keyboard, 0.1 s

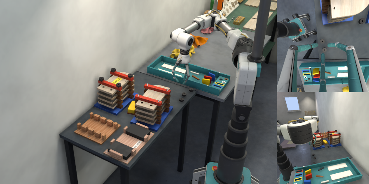R 280 1270 1952, -1 100 0, -43 0 90, 41, tips 0 -27 200, 23 13 199, -23 14 199. Base. Camera 1437, 0 57 82, 100 0 0

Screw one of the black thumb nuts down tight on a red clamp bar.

> d1 f23 w1 q3 x1
